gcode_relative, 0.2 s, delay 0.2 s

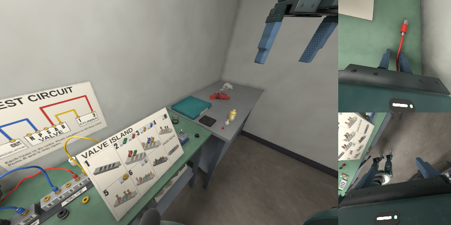R 366 -311 1400, 0 0 -100, 0 -100 0, 110. L 353 672 866, -12 34 -93, 94 33 1, 24. Base. Camera 117 -11 1437, 83 -11 -55, -13 -99 0

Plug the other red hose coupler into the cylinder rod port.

T2 G91 G1 X-6.3 Y10.9 Z0.3 A4.2 B1.5 C-5.1 S29.0
